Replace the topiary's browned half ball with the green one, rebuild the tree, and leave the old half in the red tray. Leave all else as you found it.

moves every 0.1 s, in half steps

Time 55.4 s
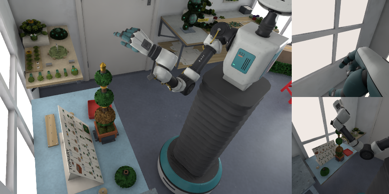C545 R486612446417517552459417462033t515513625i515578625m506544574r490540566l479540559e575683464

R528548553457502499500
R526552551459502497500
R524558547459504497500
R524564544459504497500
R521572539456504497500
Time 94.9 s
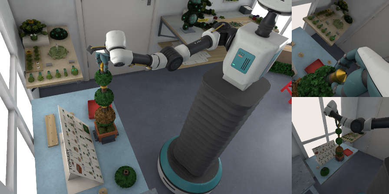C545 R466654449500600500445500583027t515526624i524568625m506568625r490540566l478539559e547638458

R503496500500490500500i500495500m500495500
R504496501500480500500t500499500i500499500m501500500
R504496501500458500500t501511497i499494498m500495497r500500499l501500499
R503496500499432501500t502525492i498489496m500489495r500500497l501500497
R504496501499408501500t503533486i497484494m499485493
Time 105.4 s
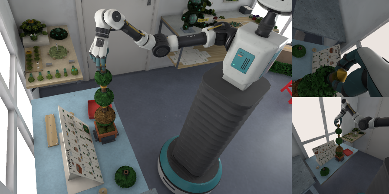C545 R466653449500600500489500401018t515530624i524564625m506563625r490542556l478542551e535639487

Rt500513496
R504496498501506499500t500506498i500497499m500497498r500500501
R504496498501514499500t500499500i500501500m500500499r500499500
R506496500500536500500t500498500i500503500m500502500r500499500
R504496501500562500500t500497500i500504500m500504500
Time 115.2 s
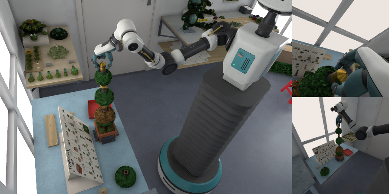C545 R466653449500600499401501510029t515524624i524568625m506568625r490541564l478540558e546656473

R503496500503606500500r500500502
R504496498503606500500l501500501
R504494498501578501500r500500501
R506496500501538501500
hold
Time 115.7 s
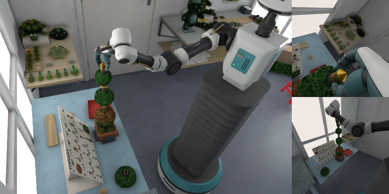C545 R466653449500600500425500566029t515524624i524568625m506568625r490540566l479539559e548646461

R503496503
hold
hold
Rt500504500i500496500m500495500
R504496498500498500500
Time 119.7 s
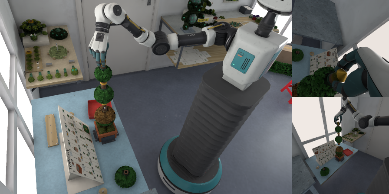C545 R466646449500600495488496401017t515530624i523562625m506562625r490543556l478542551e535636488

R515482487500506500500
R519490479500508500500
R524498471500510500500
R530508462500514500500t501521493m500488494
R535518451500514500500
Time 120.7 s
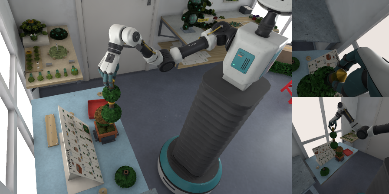C545 R479660426499600496466496406017t515529624i523562625m506561625r490543556l478542551e544656479

R529570437500514500500
R526576440501516501500
R519582447501516501500
R512586451500514500500
R505588459500514500500
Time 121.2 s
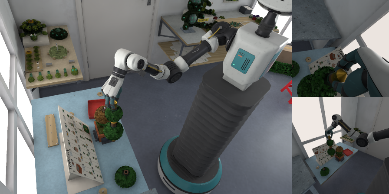C545 R483679413499600497456497410017t515529624i524562625m506561625r490543556l478542551e554668470

R501590466500514500500
R499592472501514501500
R496590478500514503500
R495582485500512503500
R495574490499510501500
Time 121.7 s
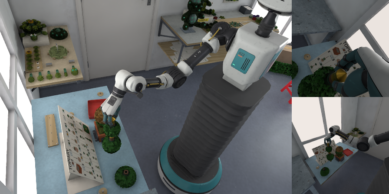C545 R482704406499600497445497417017t515529624i524562625m506561625r490543556l478542551e561673467

R497562494500508500500
R497550497500508500500
R500534497
R501522499
R503512500500502500500
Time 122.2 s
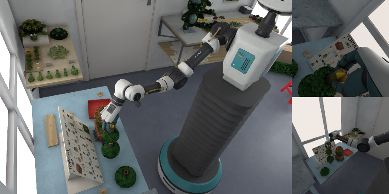C545 R481716405499600497441497419017t515529624i523562625m506561625r490543556l478542551e563675466

R503506500
R503506500
R503508500
R503508500500500503500
R503506500
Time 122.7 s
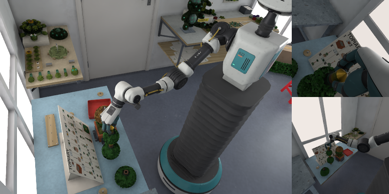C545 R480719405498600497441497420017t515529624i523562625m506561625r490543556l478542551e563675466

hold
hold
hold
R504498501500498500500t500511497i499495498m500494497
R504498501500496500500t499500500i500499500m500499500
R504498501500494500500t500498500i500502500m500502500
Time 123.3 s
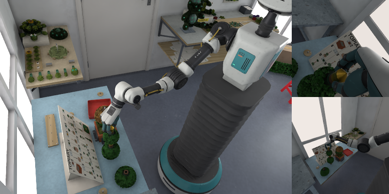C545 R481719405498600497442497419020t515528624i524563625m506562625r490543556l478542551e563675466

R503498500500494500500t500496500i500504500m500504500
R503498500500494500500t500490500i500511500m500512500r500499502l500499501
R503492500500494500500t500486500i500515500m500517500r500497504l501497503
R503470500501500499500t500491500i500511500m500512500r500499505l500499504
R503446500504506498500i500505500m500505500r500499503l500499503
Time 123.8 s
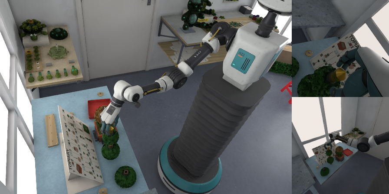C545 R480716405499600498444498417048t515515624i524578625m506579625r490541560l478540554e562674466

R503434500504510498500r500500502l501500505
R502434504504508498500r500500502
R494440521r500500502l501500504
R485444543501502499500r500500502l500500502
R477444569r500500502
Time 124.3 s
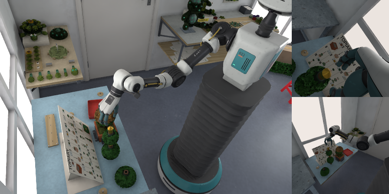C545 R479703409500600500441500420049t515515624i524579625m506579625r490541563l479539559e560672467

R474444585r500500502
R472442592
R474442590r500499501
R474442590r500499501
R475442589
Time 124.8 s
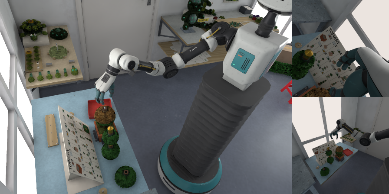C545 R471689433500600500440500420049t515515624i524579625m506579625r490540566l478539560e551670482

R475446586
R478450580
R483464563
R490478543
R498488520
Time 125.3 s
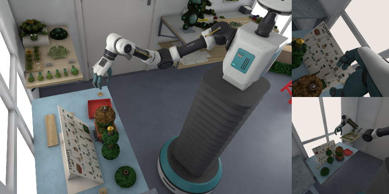C545 R466680449500600500440500420049t515515624i524579625m506579625r490540566l478539560e545665496

R502494507
hold
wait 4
R503496500
hold
hold
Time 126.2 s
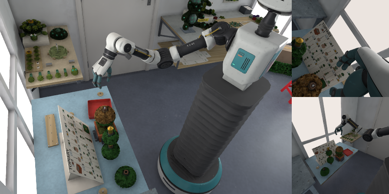C545 R466680449500600500440500420049t515515624i524579625m506579625r490540566l478539560e545665497

R503498500
R503508500e500510503
R503522500e500524503
R504538501e499540504
R503546500e499548504
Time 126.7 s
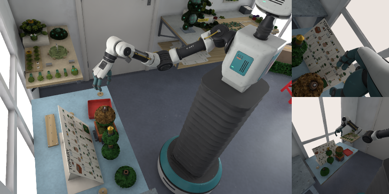C545 R466685449500600500440500420049t515515624i524579625m506579625r490540566l478539560e545669497

R503552500e499552504
R504550498e499550504
R504540498e497546503
R503536500e494544503
R503542500e496546504
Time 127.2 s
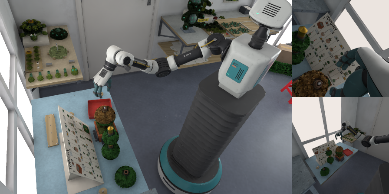C545 R465699449500600500440500420049t515515624i524579625m506579625r490540566l478539560e545682497

R504542501e496546504
R504538501e496544504
R503538500e496544504
R503538500e494544503
R503536500e493544505
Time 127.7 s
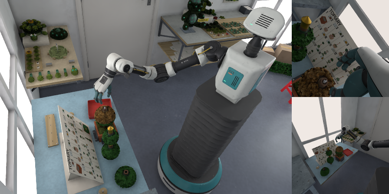C545 R466710449500600500440501420049t515515624i524579625m506579625r490540566l478539560e545694498

R503538500e493546505
R503538500e495546506
R503538500e495546506
R503528500e492542506
R504514501e490532505
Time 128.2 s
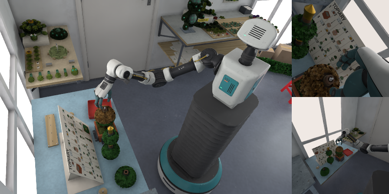C545 R466720449501600500440500420049t515515624i524579625m506579625r490540566l478539560e543706499

hold
hold
hold
hold
hold
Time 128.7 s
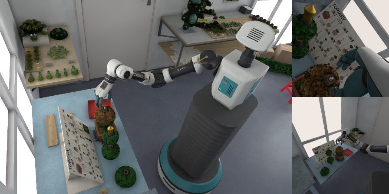C545 R466720450500600500440500420049t515515624i524579625m506579625r490540566l478539560e543708499

R501514499t500503500i500498500m500498500
R503530497t500505500i500495500m500496500
R504540498t500505500i500495500m500496500
R503538500t500504500i500495500m500496500
R503532500t500504500i500495500m500496500
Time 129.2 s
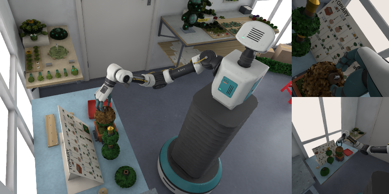C545 R466728449501600500440500420038t515520624i524572625m506574625r490540566l478539560e544710500

R503524500i500495500m500496500
Rt500504500i500495500m500496500
Rt500504500i500495500m500496500
Rt500504500i500495500m500496500
Rt500504500i500495500m500496500
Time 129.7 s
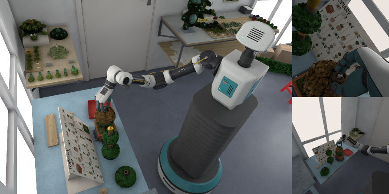C545 R466730449500600500440500420025t515526624i524564625m506567625r490540566l478539560e545712500

Rt500504500i500495500m500496500
R503498500t500504500i500495500m500496500
Rt500504500i500499500m500496501
Rt500499500m500496501
Rt500503499i499497499m500500499
Rt500508498i499493498m500498498r500501499l500500499
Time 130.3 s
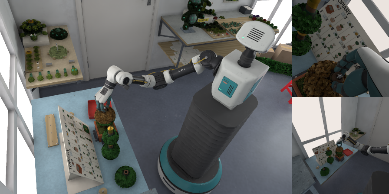C545 R466730449500600500440500420019t515528625i524562626m506563626r490540566l478539560e545712500

Rt501512497i499492498m500496498r500500497l501500497
Rt501511497i499494498
Ri499494498r500500497l501501497
Rm500496498r500500497
R503498500r500500497l500500498
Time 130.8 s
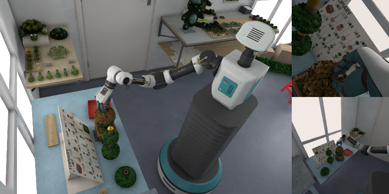C545 R466730449500600500440500420017t515530624i524560625m506563625r490540562l479540556e545712500

R503488500t501511497i499493498m500495498r500500497l500500498
R503468500
R503446500r500501497l500501498
R503436500l500501498
R503426500l500501498
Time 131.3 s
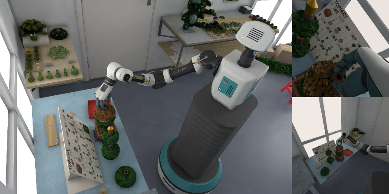C545 R466723449500600500440500420016t515530624i524560626m506563625r490541558l478541552e543709500

R503412500t502513497i498493498m500494498r500501499
R501412501t502514496i498492497
R502428504r499501499
R492450517500502500500r499501499
R476464541500504500500
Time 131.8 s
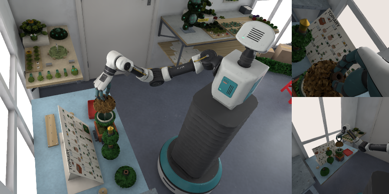C545 R465705450500600500440500420016t515530624i524560625m507563625r490542556l478542551e538701496

R462480568500508500500
R451498588500510500500
R451518597499512501500
R454534597499514501500
R463552591501514501500
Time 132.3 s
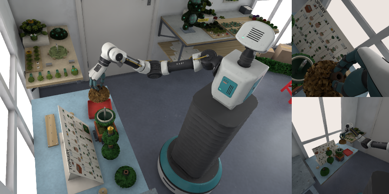C545 R453707471500600499433500426016t515530624i524560625m507563625r490542556l478542551e536695509

R471566582501514501500
R477578572501516501500
R484586567500518500500
R491594557500518500500
R496600551500518500500
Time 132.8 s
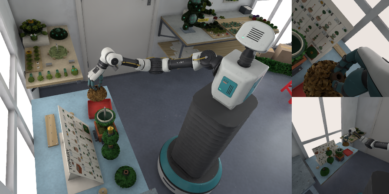C545 R447728489501600500424501435016t515530624i524560625m507563625r490542556l478542551e540698520

R502604542500518503500
R507604534500520503500
R511608526501524501500
R512606519500526500500
R510592512500524500500i498493498m499493497r500501500
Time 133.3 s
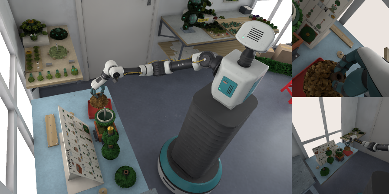C545 R447755497500600500413500451016t515530624i524560625m507563625r490542556l478542551e547707524

R509572505500520500500
R506540503501514501500
R504516501
hold
hold
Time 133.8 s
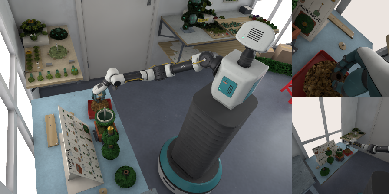C545 R448766498500600500408500460016t515530624i523560626m506562625r490543556l478542551e549712521

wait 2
R504494498
R504492498
R503492500
R503492500
hold
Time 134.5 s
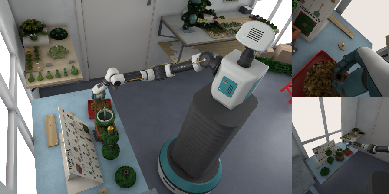C545 R448765498500600500408500460016t515530624i523560626m506562625r490543556l478542551e549711521

hold
hold
R503512503
R504526504
R506534503
R504530501
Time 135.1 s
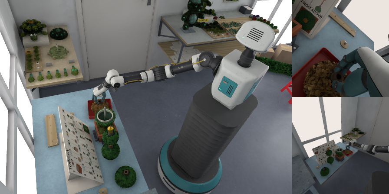C545 R448771498500600500408500460016t515530624i523560626m506562625r490543556l478542551e549712520

R503528500
R504522498
R506512500
R506502500t500513497
hold
